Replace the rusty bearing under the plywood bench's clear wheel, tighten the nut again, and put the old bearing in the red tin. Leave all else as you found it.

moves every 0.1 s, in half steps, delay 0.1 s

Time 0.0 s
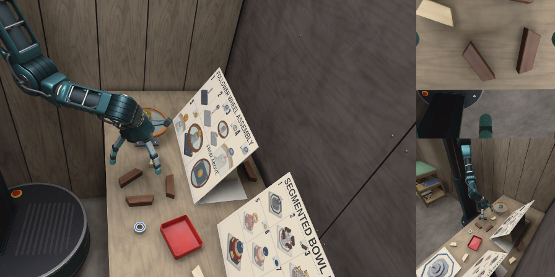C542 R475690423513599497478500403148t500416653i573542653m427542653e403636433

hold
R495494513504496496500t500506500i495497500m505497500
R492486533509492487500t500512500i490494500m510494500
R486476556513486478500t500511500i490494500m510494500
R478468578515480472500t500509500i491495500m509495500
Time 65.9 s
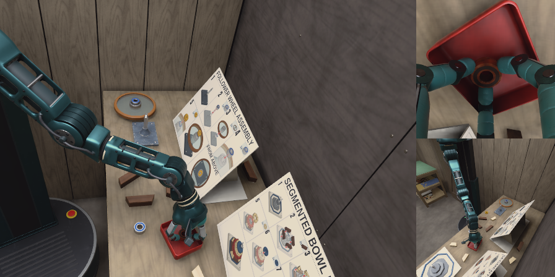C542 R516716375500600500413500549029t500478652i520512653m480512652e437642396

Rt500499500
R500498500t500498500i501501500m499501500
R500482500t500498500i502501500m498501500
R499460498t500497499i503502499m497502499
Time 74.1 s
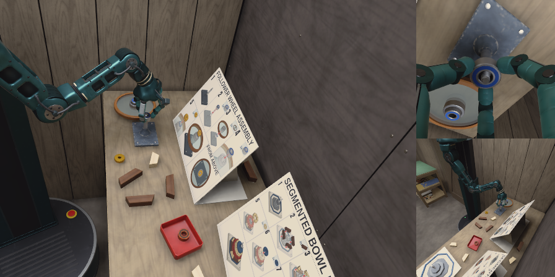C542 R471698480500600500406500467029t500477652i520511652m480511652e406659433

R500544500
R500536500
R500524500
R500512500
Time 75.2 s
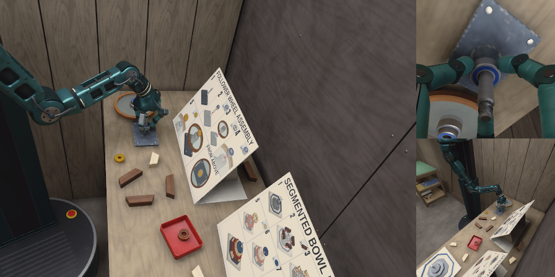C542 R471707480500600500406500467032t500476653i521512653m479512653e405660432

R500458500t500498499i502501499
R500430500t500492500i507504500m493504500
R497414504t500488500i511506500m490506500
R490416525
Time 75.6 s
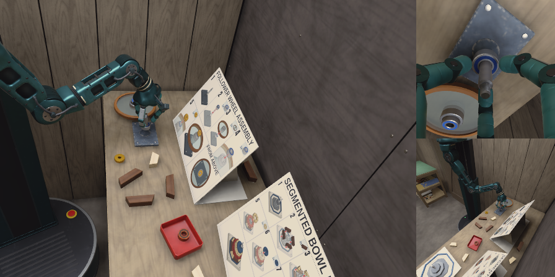C542 R471696480501600501405501467042t500470652i525515652m475515652e407659434

R478434551498498501500
R465464578498494501500t500498500m498501500
R458488595498494501500
R453500604500494500500
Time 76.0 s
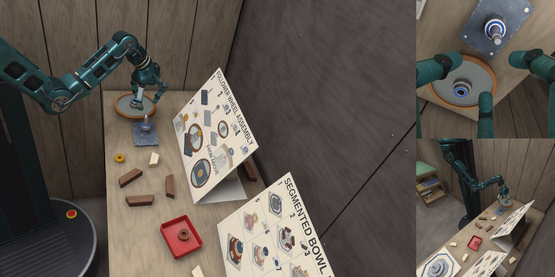C542 R466685492500600500406500465058t500462652i533519652m468519652e408654444

R454504601500492500500
R460528589
R469550571503496501500
R481560543503496501500
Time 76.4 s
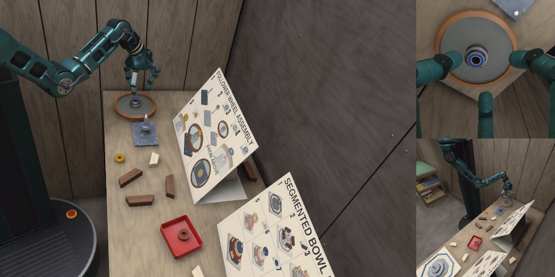C542 R457689513500600499408500461058t500462652i533519652m468519652e406649454

R493554517
R499534503
hold
hold
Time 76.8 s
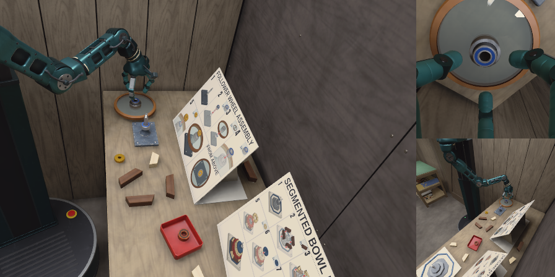C542 R455698517500600500409500459058t500462652i533519652m468519652e405649454

hold
R500518500
R500536500
R500546500
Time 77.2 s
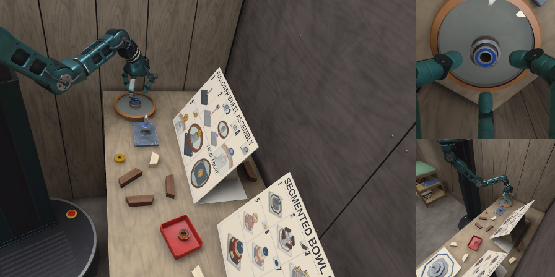C542 R455701517500600500409500459058t500462652i533519652m468519652e405650454

R502546499
R500542500
R500536500
R500520500
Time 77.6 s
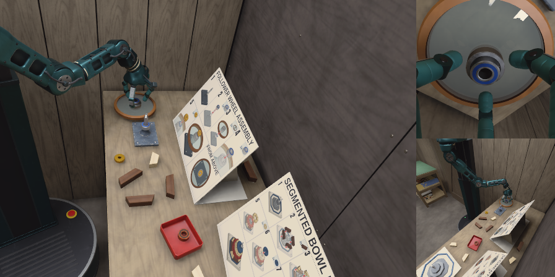C542 R456710517500600500409500459058t500462652i533519652m468519652e405649454

hold
hold
Rt500502500i498499500m501499500
Rt500504500i496498500m503498500
hold
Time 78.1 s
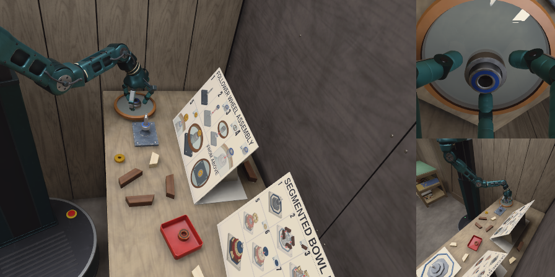C542 R456712517500600500409500460055t500464652i531518652m469518652e405650453

Rt500504500i496498500m503498500
Rt500504500i496498500m503498500
Rt500504500i496498500m503498500
Rt500504500i496498500m503498500
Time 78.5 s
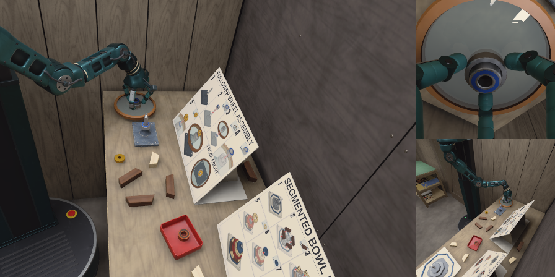C542 R456712517500600500409500459046t500469652i527515652m473516652e405650453

Rt500499500i496498500m503498500
Rt500504499i494497498m505497499
Rt500512496i484491493m515491494
Rt500521492i475486487m524486488
Rt500521491i474485486m526485486
R500496500
R500482500
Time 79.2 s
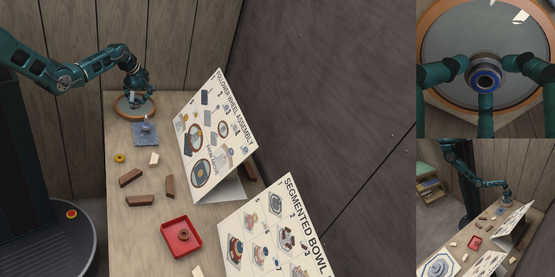C542 R456712517500600500409500460041t500471652i524514652m474515652e405650453

R500460500
R501434502
R498416501
R500406500
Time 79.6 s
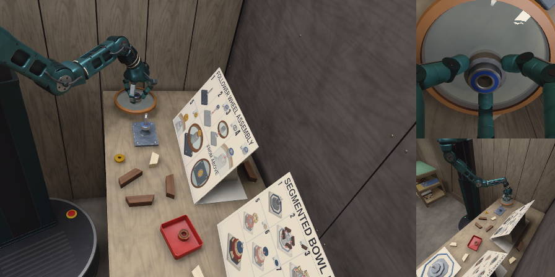C542 R456700517500600500409500460041t500471652i524514652m474515652e405650454

R502404495
R509408478500502500500
R517420458498504501500
R530444434498504501500
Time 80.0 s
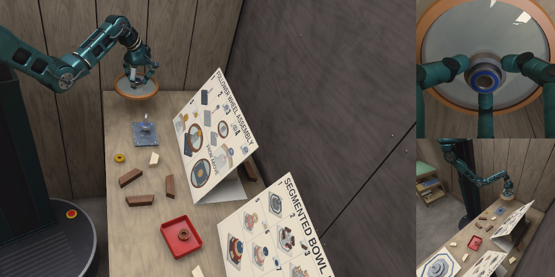C542 R457681512500600501408500461041t500471652i524514652m474515652e407648454

R538468414500506500500
R540488406500506500500
R540496406498506501500
R540498409498506501500
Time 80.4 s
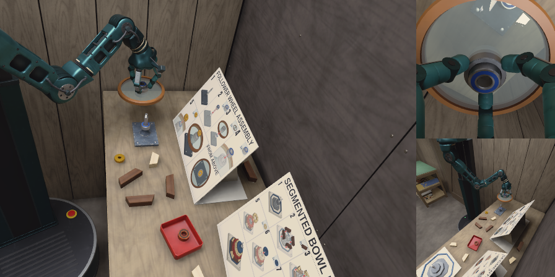C542 R466677493500600500406500465041t500471652i524514652m474515652e410653445

R537500417500506500500
R526512440
R512524465
R505518487
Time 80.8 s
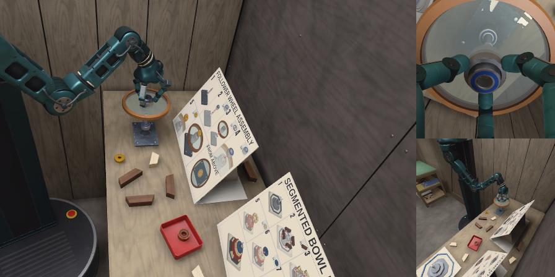C542 R471680480500600501406500467041t500471652i524514652m474515652e411656437

R501504497497502499500
hold
Ri476486487m525484487
R499498498m525484487
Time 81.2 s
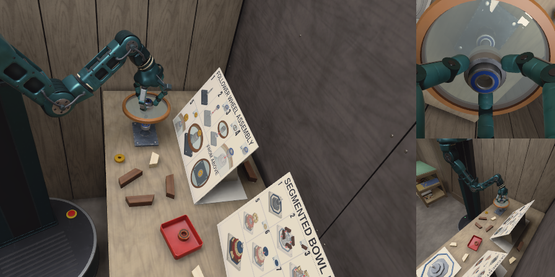C542 R471681480500600499405500468041t500471652i524514652m474515652e411656437

R499506498m525484487
R499516498502498499500m525484487
R497526499m525484487
R497530499500500500500m525484487
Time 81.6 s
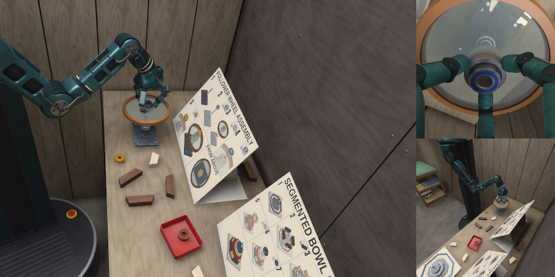C542 R471685479500600500406500467041t500471652i524514652m474515652e409657435

R500532500m525484487
R500530500m525484486
R499524498m524484486
R499518498m524484486
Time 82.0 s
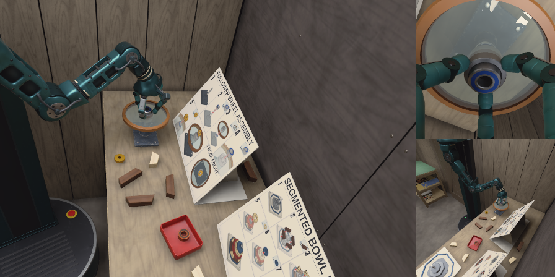C542 R471692479500600500406500467041t500471652i524514652m474515652e407658434

R499514498500504500500m524484486
R500512500500508500500m524484487
R498508501502514499500m524484487
R498508501502518499500m524484487
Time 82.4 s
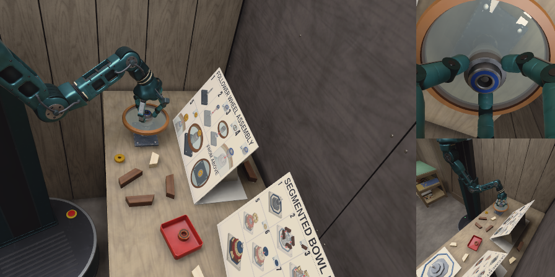C542 R471695479500600500404500473041t500471652i524514652m474515652e407659434

R500508500500520500500m524484487
R500506500500522500500m524484487
R500506500500522500500m524484487
R498506501500522500500m524483487
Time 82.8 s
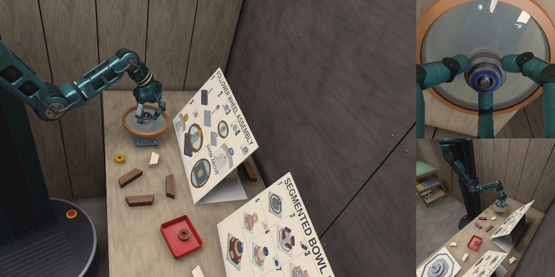C542 R471698479500600500401500488041t500471652i524514652m474515652e406658435

R498504501500522500500m524483487
R500502500499520498500m524483487
R500502500499514498500m524483487
R498502501500510500500m524483487
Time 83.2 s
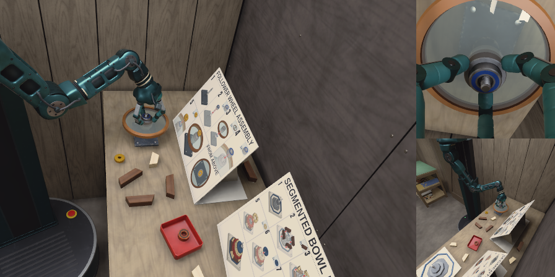C542 R471699479501600500400501503041t500471652i524514652m474515652e407658436

Rm524483487
Rm524483487
Rm524483487
Rm524483487
R500502500t500515494i481489491m518487491
R500500500t500505499i493496498m507495498
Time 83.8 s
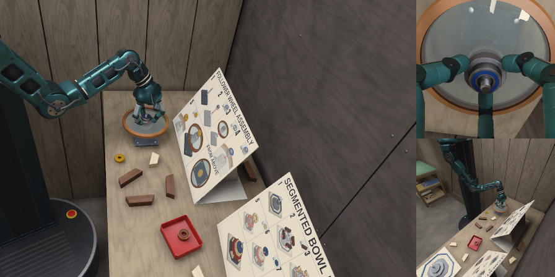C542 R471699479501600500400501505041t500471652i524514652m475515652e407658436

Rt500499500i501500500m499500500
Rt500499500
R499498498t500499500i501501500m499501500
R499480498t500498500i501501500m498501500
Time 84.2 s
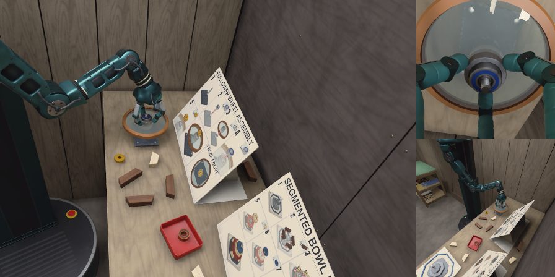C542 R471699480501600500400501505045t500469652i526515652m473516652e407658436

R498456496t500497500i502501500m498501500
R493440486i502501500
R486440467500496500500i503502500
R474460439498492501500t500499500m499501500
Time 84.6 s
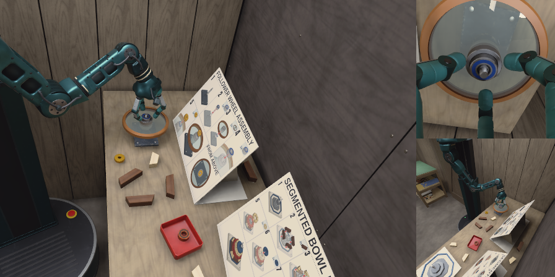C542 R470689477501600500400501504050t500466652i528516652m471517652e407658436

R464486418499490503500
R458500407499488503500
R459502404500488500500
R461508408500488500500
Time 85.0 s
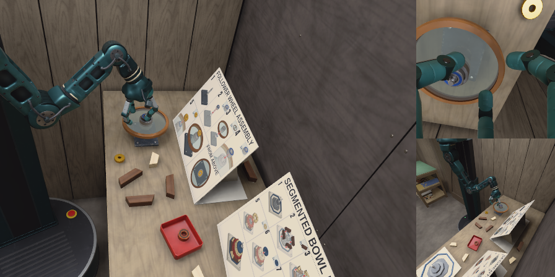C542 R462686460500600500400500496053t500465652i530517652m470517652e398664424

R462520414498490501500
R472544438498492501500
R483566462
R493568481
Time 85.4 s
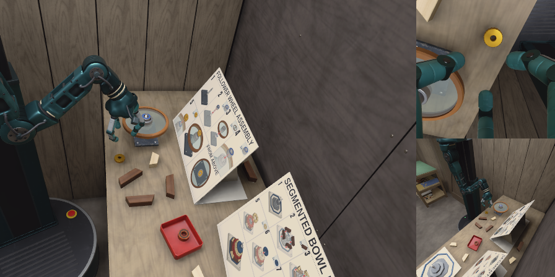C542 R455693444501600500401501489053t500465652i530517652m470517652e386668413

R497552495
R501528502
hold
hold
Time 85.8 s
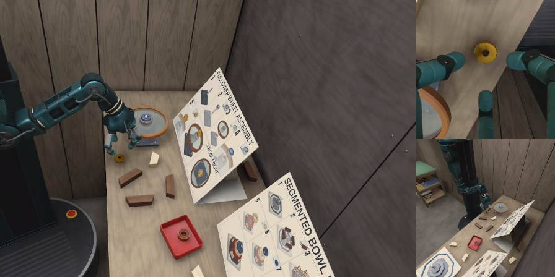C542 R455702443500600500401500490053t500465652i530517652m470517652e383668411

hold
R498520501t500501500i499499500m501500500
R497540499t500506499i492495498m507496498
R497550499t500502500i498499500m501499500
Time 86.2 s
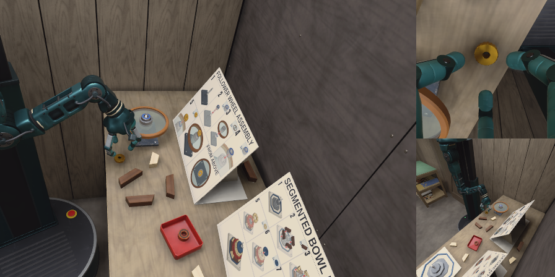C542 R455706443500600500401500489049t500467652i528516652m471517652e382669411

R500550500t500505499i494497498m505497499
R500548500t500499501i502501501m498501501
R500538500i502501501
R500520500m498501501
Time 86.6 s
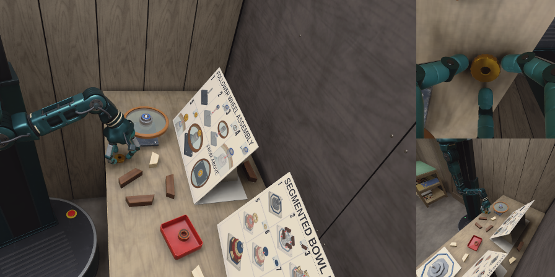C542 R454716443500600500401500490045t500469652i526515652m473516652e380669410

R500506500t500499500
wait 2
Rt500503500i497498500m502499500
Rt500505500i495497500m504498500
Rt500505500
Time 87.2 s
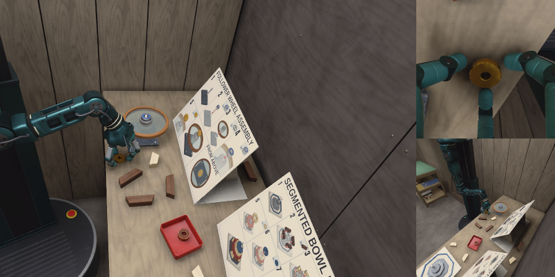C542 R455717443500600500401500490045t500469653i526515653m473516652e380669409

Rt500505500i495497500m504498500
Rt500505500i495497500m504498500
Rt500505500i495497500m504498500
Rt500503500i500500499m504498500
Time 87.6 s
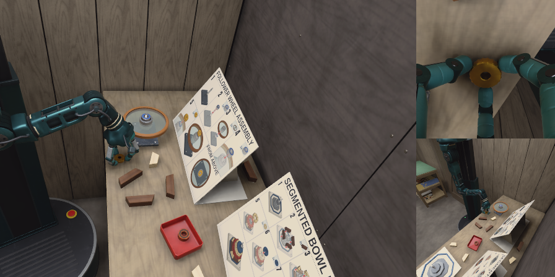C542 R455717443500600500401500490034t500475653i521512653m477513652e380669409

Rt500503499i496498498m503498499
Rt500509496i488493494m510494495
Rt500512495i484491493m514492493
hold
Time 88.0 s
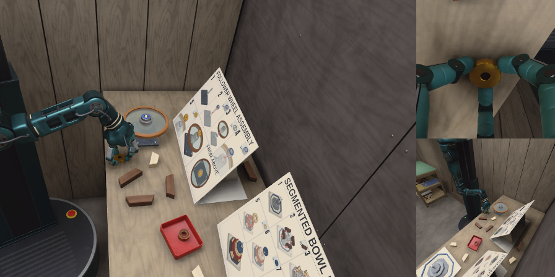C542 R455717443500600500401500490031t500477652i520512652m479512652e380669409

hold
R500496500i486492494
R500486500e500488500
R500470500e500470500
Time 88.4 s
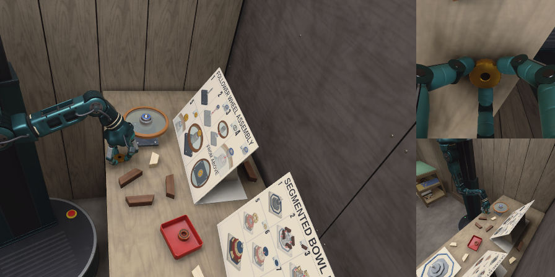C542 R454716443500600500401500490030t500477652i520511652m479512652e380668409

R500458500e500458500
R500448500i485491493e500456500
R500444500t500513494i483490491m515491492e501458502
R500452500t500514494m516491492e500458500
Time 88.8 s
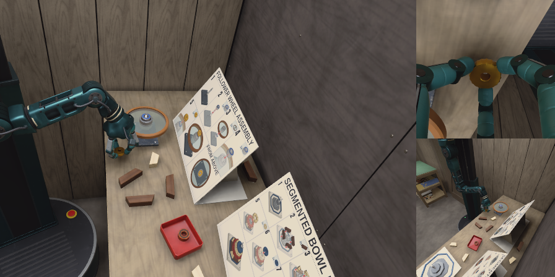C542 R455705443500600500401500490030t500477652i520511652m479512652e380659410

R500460500i482489490m517490491e500458500
R500458500t500515493i481489490m518490491e500458500
R500458500e500458500
R500456500e500458500
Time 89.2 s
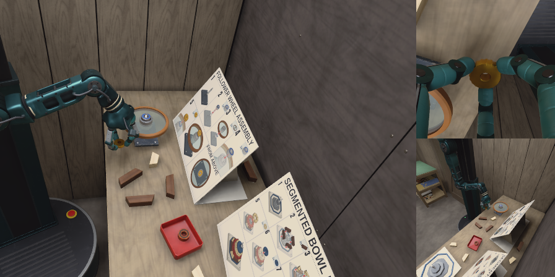C542 R455696443500600500401500490029t500477652i519511652m479512652e380650410

R499458498e500458500
R500460500e500458500
R500468500e499458498
R500478500e497468499
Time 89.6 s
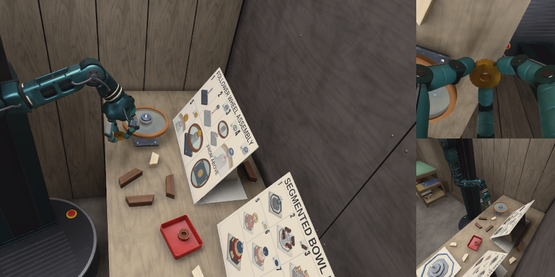C542 R455688443500600500401500490029t500477652i519511652m479512652e380641410

hold
hold
hold
hold
